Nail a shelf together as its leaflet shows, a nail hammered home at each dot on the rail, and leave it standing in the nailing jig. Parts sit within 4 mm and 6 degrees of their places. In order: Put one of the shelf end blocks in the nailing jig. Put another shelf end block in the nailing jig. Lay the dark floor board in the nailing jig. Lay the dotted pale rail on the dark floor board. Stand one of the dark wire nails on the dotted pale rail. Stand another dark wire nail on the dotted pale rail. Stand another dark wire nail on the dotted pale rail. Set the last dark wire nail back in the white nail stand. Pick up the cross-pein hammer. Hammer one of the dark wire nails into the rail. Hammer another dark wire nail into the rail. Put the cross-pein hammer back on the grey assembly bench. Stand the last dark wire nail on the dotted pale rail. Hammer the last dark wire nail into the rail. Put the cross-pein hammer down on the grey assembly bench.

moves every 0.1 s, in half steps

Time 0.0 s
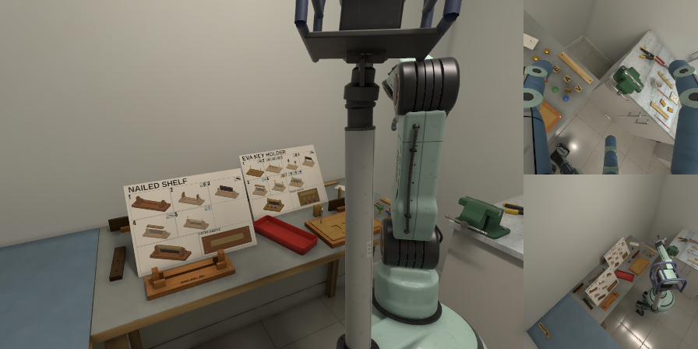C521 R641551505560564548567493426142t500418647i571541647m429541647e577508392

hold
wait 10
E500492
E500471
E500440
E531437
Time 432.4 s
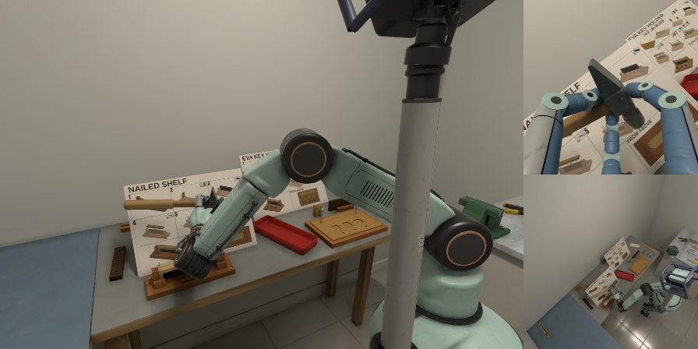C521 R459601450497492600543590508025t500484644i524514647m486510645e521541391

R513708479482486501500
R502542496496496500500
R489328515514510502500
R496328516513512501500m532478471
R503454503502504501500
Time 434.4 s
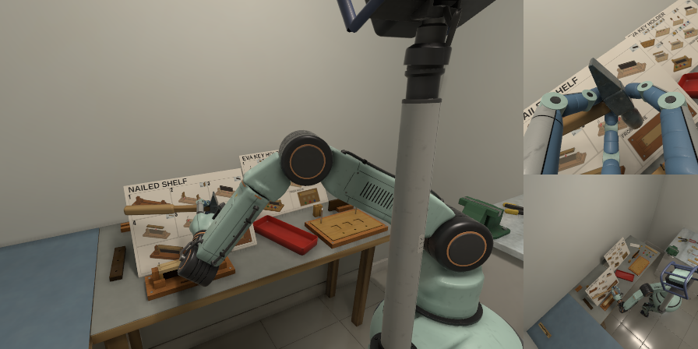C521 R460598450496490599546588511025t500483644i523514647m486509645e521542391

R495492507503500499500
R506628490489490500500
R513710484482484501500
R503540497497498501500
R490330513515512500500
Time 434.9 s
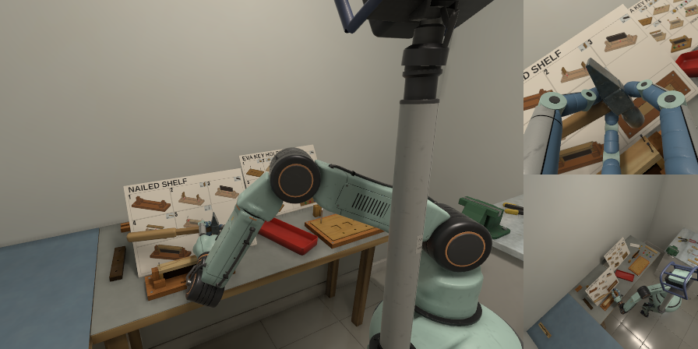C521 R459613449493493599546588510025t500483644i524513647m486509645e517551390

R495330511513512501500t500526484i458477469m533479470
R503452503504504502500
R504626491489490500500
R509710484482484501500
R504546495497498501500
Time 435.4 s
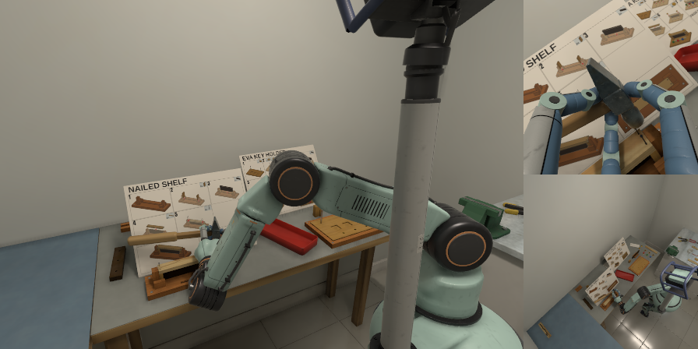C521 R460624448490496599546588508025t500481645i525510647m487507645e516553390

R491328511515512500500
R495328511513512501500
R501452503504504502500
R504628491489492500500
R508710486482484501500
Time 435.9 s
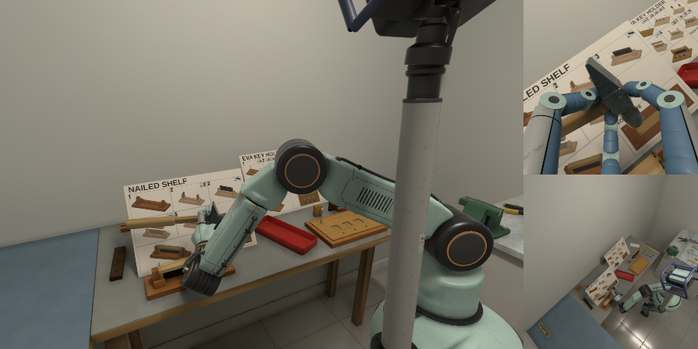C521 R460617448492495600546588508025t500482644i525512647m487509645e519547391

R503538497497496501500
R496336509513512501500
R509378493504506502500
R525520471489494500500
R516556472492492499500
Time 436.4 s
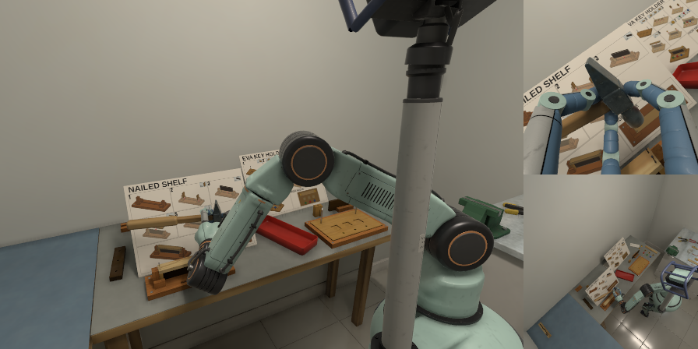C521 R463610445491496600546588507025t500482644i525512647m487509645e521542389

R505522489
R504500502499500502500
hold
R499490502
R488452508507510505500
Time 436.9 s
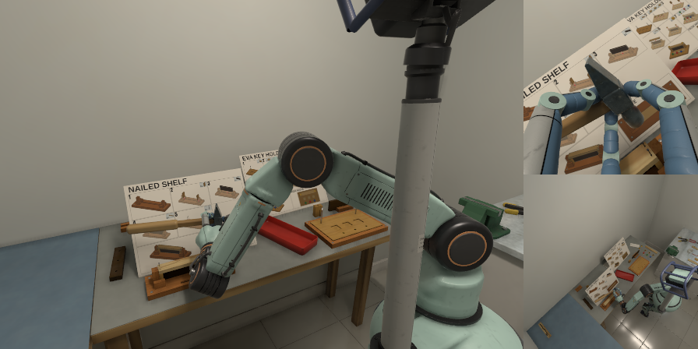C521 R463609445491496600546589508025t500482644i525512647m487509645e521542389

R480418516511516509500
R488438514508512506500
R498500506503502503500
R500630504490490502500
R500710506482484501500
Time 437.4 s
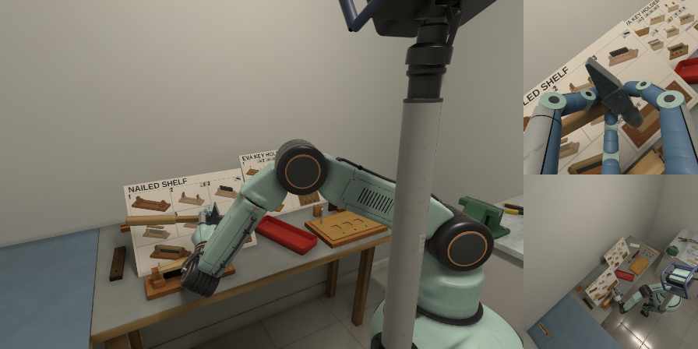C521 R461617448494496600542590506025t500482644i525512647m487509645e518547390

R499546502496496500500i459477468m533481470
R501340492513510501500
R516386483504506502500
R523532481489494500500
R509570489
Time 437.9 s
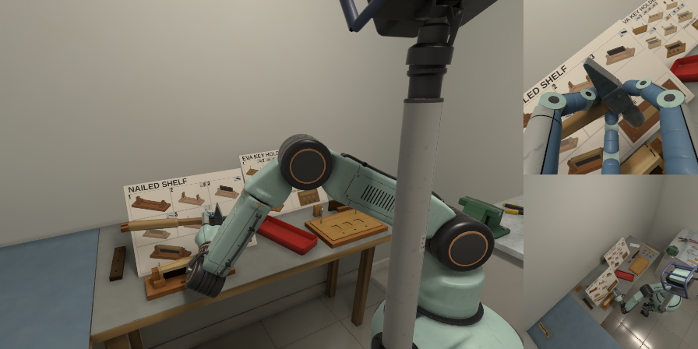C521 R463612445493498600542590505025t500482644i525511647m488509645e520544389

R502526496497498501500
hold
hold
R500500500
R498500499
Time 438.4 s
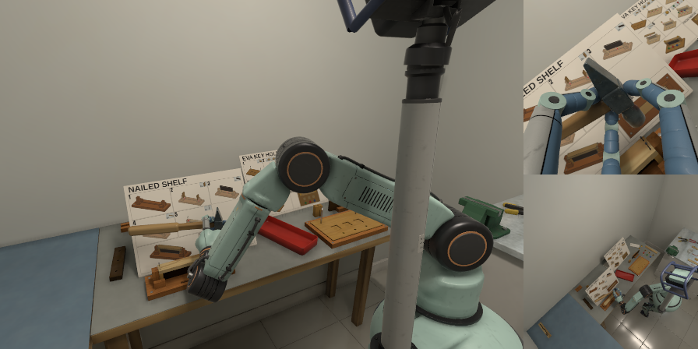C521 R463614445493498600542591505025t500482644i525511647m487509645e519545389

R499464493507502503500
R500398480519508506500
R500390478518510508500i457479468m532479470
R501440487511506505500
R500558500497496501500
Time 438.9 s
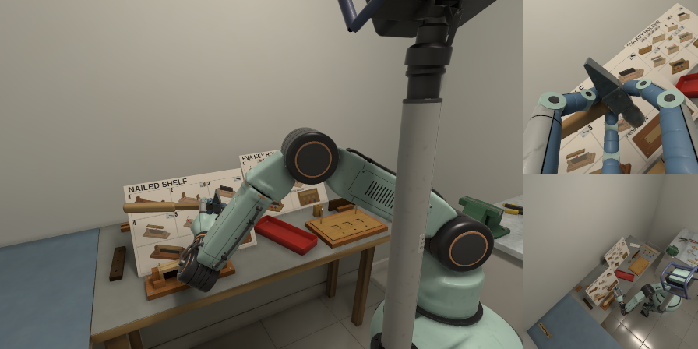C521 R463597442498487599539591512025t500482644i525511647m487508645e522540387

R501698509482486501500
R501648507487490501500
R499420497509506499500
R501306492516512502500t500527483m532479471
R507384494508508501500
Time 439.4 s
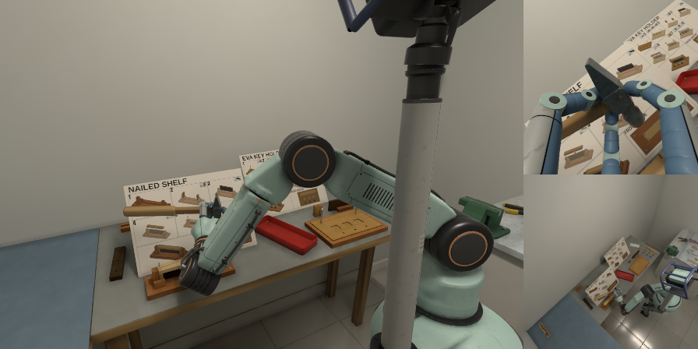C521 R464597442498487599538592513025t500483644i525512647m487509645e521541387

R499548502496498498500
R494700508483486499500
R500646506
R502414496508506501500
R504308491516514502500
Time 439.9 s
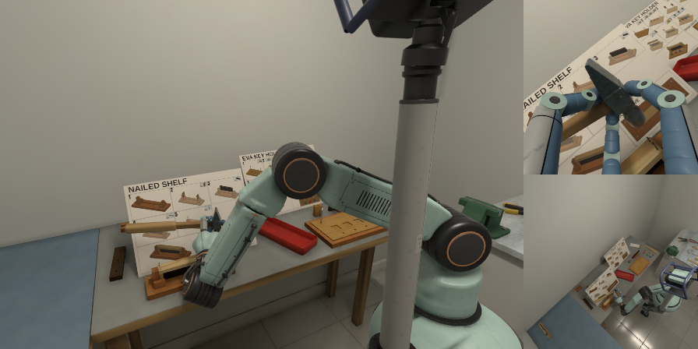C521 R462604442496489599538592512024t500483644i525512647m487509645e518548387

R507386494
R499544502496498500500
R496698509483486499500
R500644506
R500412496508506501500
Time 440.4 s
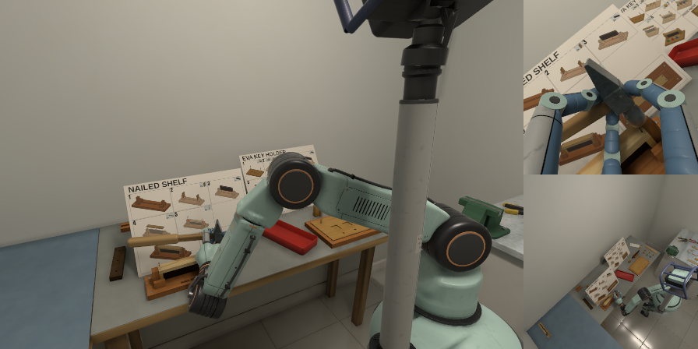C521 R462619443493493600539592509025t500483644i525512647m488510645e516553387

R505344498512510503500
R514480514496498500500
R507578520487490499500
R500556511
hold
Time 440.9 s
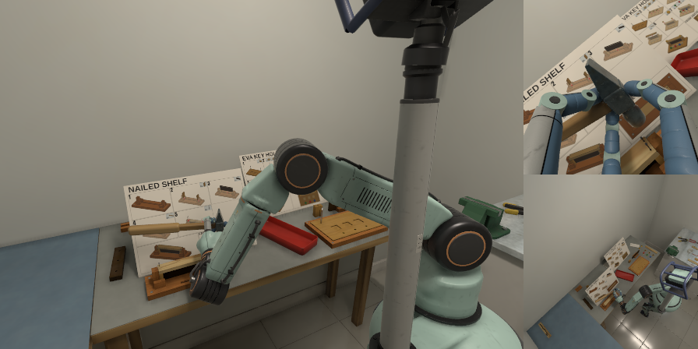C521 R464614445492495600538592508024t500483644i525512647m487510645e519546389

hold
hold
hold
R492432488507508499500
R490376476512516498500
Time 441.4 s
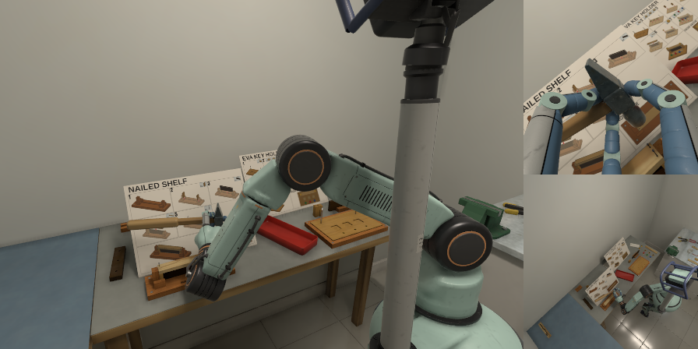C521 R463604443496492600539591509024t500483644i525512647m487510645e520544388

R495402481508512501500
R499488493502502501500
R498628506489492500500
R500708511482486501500
R501544503497496501500
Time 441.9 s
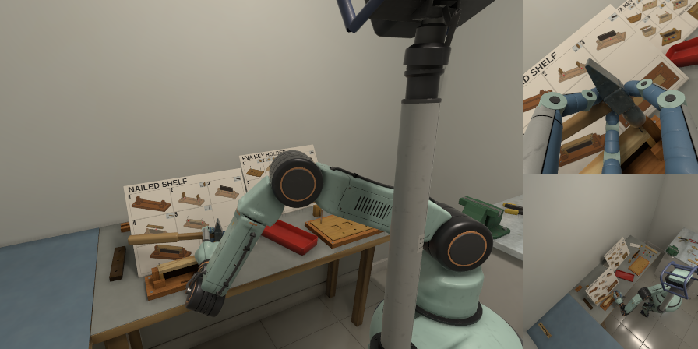C521 R463623443494497600540592506025t500482644i526511647m488509645e516552387

R499328493515512500500
R505328493513512501500
R505458498502504501500
R496628505489492500500
R497710507482486501500
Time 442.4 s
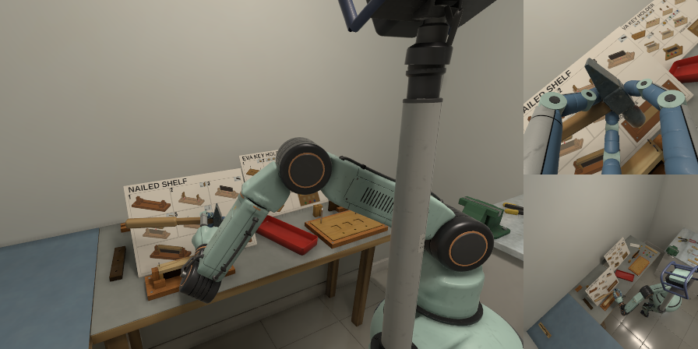C521 R463616443496496600540592506025t500483644i526512647m488510645e519545387

R501544503497496501500
R500328494515510500500
R506328492513512501500
R503454497504504502500
R496628505491492501500
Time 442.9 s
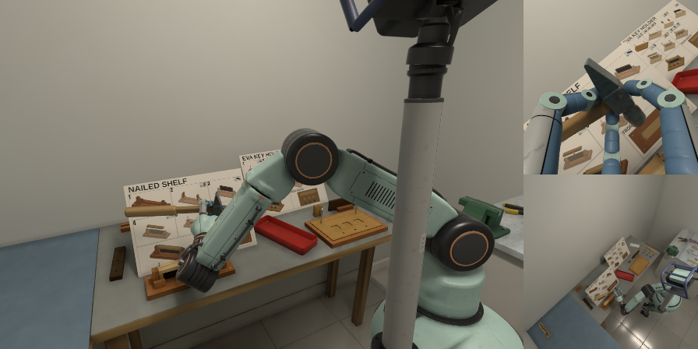C521 R463601442499491600539592509025t500483644i526511647m488510645e522540387

R498710510482486501500
R501548503496496500500
R502338494513510501500
R511392505504504502500i455480468m530478472
R512540518491494501500
